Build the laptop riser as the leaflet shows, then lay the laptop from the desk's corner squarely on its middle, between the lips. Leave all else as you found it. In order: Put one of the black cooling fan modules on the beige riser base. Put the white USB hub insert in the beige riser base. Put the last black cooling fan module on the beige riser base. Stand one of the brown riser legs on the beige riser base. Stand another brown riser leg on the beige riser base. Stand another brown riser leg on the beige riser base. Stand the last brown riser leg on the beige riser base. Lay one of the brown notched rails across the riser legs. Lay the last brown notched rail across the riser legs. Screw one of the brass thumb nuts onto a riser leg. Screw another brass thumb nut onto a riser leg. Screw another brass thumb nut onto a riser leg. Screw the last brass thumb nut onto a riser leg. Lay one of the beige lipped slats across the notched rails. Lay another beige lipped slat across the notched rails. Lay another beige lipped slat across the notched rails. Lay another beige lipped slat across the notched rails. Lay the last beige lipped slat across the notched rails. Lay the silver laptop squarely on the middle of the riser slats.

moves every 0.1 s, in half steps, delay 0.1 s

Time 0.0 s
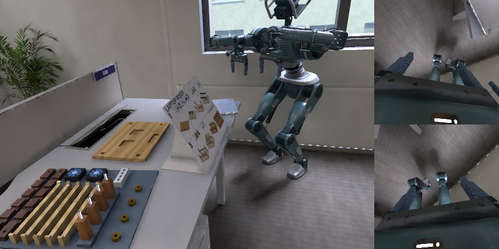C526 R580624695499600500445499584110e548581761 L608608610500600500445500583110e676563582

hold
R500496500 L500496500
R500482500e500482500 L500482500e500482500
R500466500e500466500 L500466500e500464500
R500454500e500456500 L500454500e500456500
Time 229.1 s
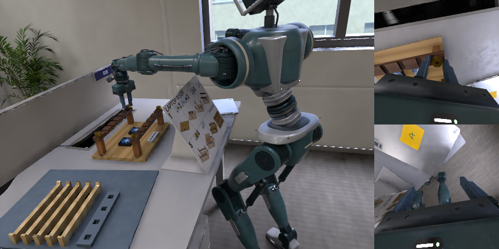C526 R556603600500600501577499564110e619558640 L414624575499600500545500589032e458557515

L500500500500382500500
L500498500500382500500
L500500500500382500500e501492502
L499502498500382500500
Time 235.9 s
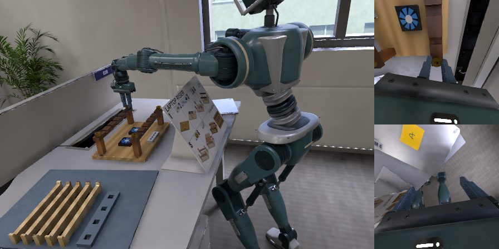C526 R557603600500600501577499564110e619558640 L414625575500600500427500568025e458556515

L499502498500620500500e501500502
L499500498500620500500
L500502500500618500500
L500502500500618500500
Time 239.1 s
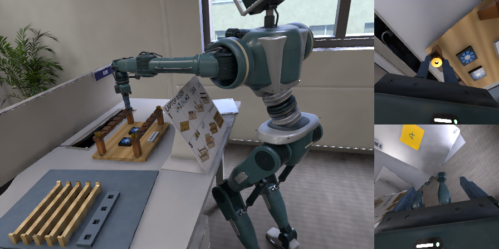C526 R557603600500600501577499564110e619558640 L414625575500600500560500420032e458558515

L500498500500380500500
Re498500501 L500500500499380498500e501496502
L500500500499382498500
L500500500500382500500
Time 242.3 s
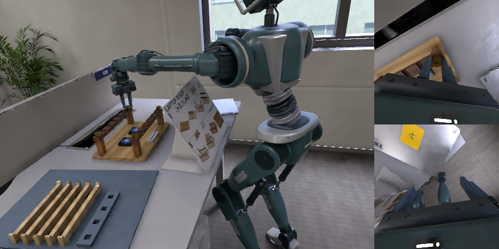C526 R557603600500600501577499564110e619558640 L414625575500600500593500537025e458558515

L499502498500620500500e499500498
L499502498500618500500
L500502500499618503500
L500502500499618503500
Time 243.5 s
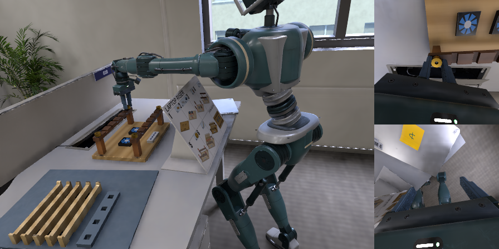C526 R557603600500600501577499564110e619559640 L414625575500600500437500422025e458560515

hold
hold
L500502500500450500510
L500502500500400500507
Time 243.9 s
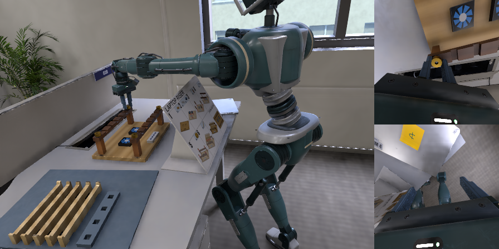C526 R557603600500600501577499564110e619559640 L414625575500600500437500422025e458560514

L500502500499382498500e502490503
L500498500501382497500
L499496503500382500500
L500500500500380500500e498496501
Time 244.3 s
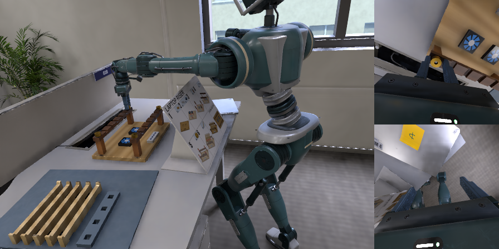C526 R557603600500600501577499564110e619559640 L414625575500600500520500402032e458559515

L500502500500382500500
L500500500500382500500
L500500500499382498500e499496503
L500500500499382498500
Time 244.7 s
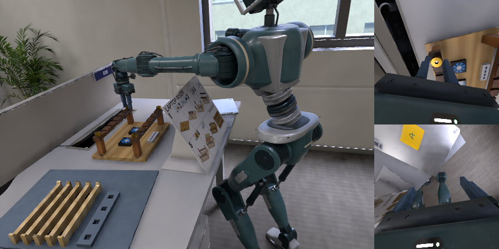C526 R556603600500600501577499564110e619558640 L414625575500600500589500455032e458558515

L500500500500382500500
Re498500501 L500500500500382500500e500494500
L500500500500380500500
L500498500500380500500
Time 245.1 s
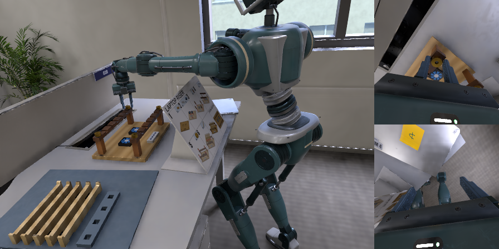C526 R557603600500600501577499564110e619558640 L414625575500600500595500531032e458558515

Re498500501 L500500500501382497500e501496502
L500500500501382497500
L500500500500382500500
L500500500500382500500e500494500
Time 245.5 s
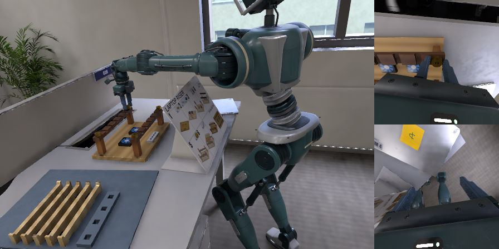C526 R556603600500600501577499564110e619558640 L414625575500600500535500594032e458557515

L500500500500382500500
L500498500500382500500
L500500500499382498500e504496503
L500500500499380498500
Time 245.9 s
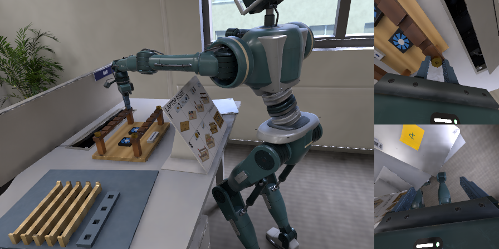C526 R556603600500600501577499564110e619558640 L414625575499600500449499586032e458556515

L498500501500380500500
L500500500500390500500e501494502
L500500500500432500500
L501500502500484500484
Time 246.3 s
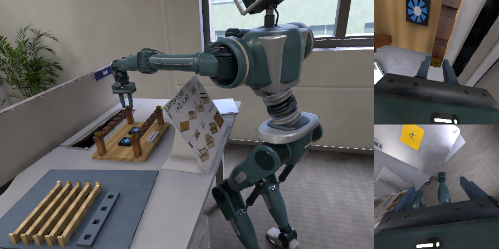C526 R557603600500600501577499564110e619559640 L414625575500600500401500515032e458555516

L500500500500544500500
L500500500501590502500
L500500500501608502500e498498497
L500500500500612500500
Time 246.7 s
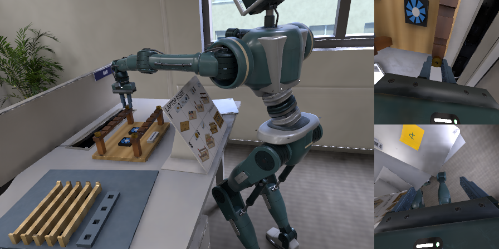C526 R556603600500600501577499564110e619559640 L414625575499600500412499548024e458555516

L500500500500612500491
L500500500500612500500
L500500500500610500500
L500500500500610500500e502500499
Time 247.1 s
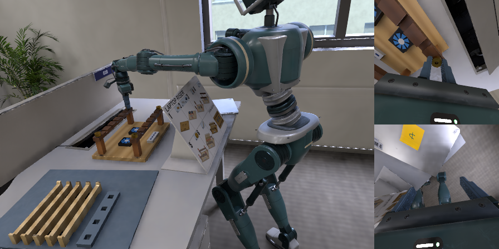C526 R556603600500600501577499564110e619559640 L414625575500600500478500598023e458557515

L499500498500612500500
L500500500501612502500
L500500500501612502500
Re498500501 L500500500500612500500e500500500
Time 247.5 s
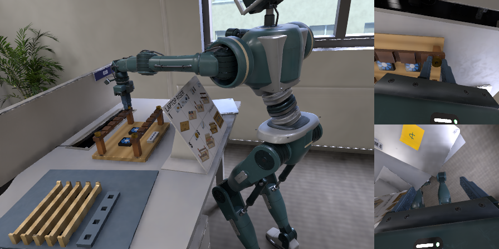C526 R556603600500600501577499564110e619558640 L414625575500600500558500581023e458558515

L500500500500612500500
L500500500501612502500
L500500500501612502500
L500500500500612500500e498500501
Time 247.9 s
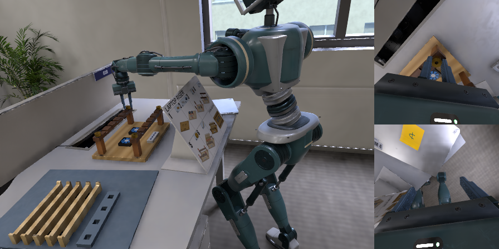C526 R556603600500600501577499564110e619558640 L414625575500600500599500510023e458559515

L500502500500612500500
L500502500501612502500
L499502498501612502500
L499502498500604500500e498498501
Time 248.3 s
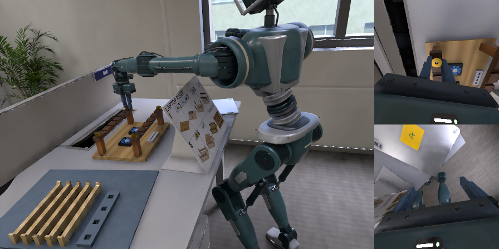C526 R557603600500600501577499564110e619559640 L414625575500600500574500432023e458559514

L497500499500564500500
hold
L500500500500506500500
hold
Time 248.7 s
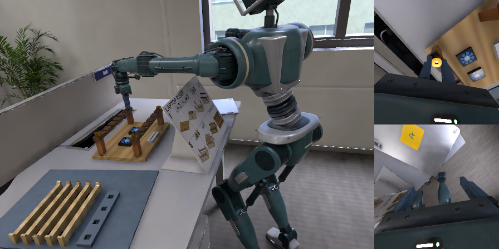C526 R557603600500600501577499564110e619559640 L414625575500600500543500410023e458559515

hold
L499500498501520502500
L499500498501534502500
L499500498500526500500
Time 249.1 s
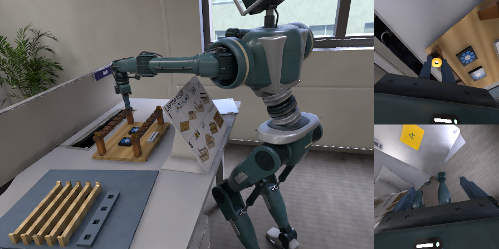C526 R556603600500600501577499564110e619559640 L414625575500600501535501406024e458559514

hold
L500500500
hold
L500500500500504500513
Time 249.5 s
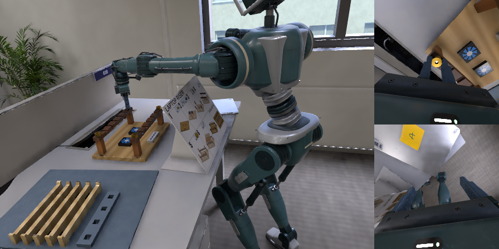C526 R557603600500600501577499564110e619559640 L414625575500600501529501404024e458559515

hold
hold
hold
L500498500
L500488500
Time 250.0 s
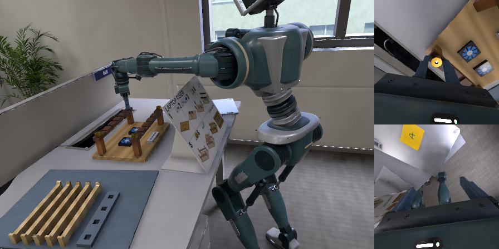C526 R556603600500600501577499564110e619559640 L414625575500600501527500404037e458559515

L500474500
L500462500
L500456500
L500462500
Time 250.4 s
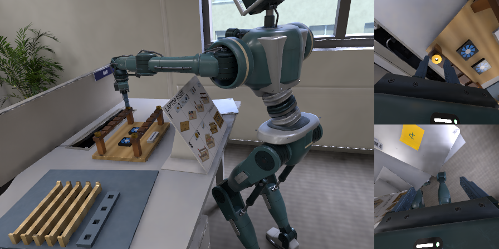C526 R556603600500600501577499564110e619559640 L414619575500600501527501404037e458556514

L500472500
L500486500
hold
hold
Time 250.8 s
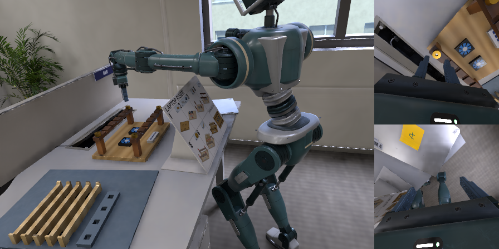C526 R557603600500600501577499564110e619559640 L414614575500600501527501404037e458554514

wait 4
B498502499
B494507497
B489515494
B484522491
